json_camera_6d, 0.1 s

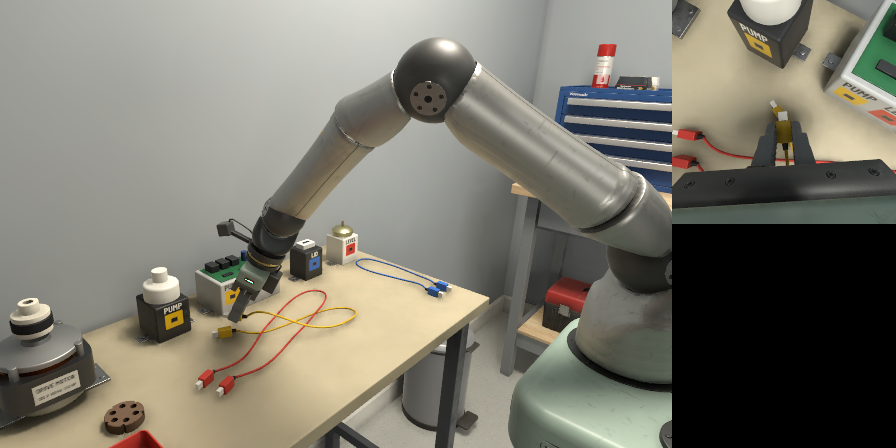R -190 169 891, -44 83 34, 13 -32 94, 17. Camera 507, 2 -95 -33
{"arm": {"position": [-0.190, 0.169, 0.891], "rotation": [-0.887, -0.460, -0.035, 0.128, -0.318, 0.940], "gripper": 0.017}}

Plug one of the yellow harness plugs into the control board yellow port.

{"arm": {"position": [-0.186, 0.161, 0.901], "rotation": [-0.811, -0.545, 0.214, 0.420, -0.286, 0.862], "gripper": 0.009}}
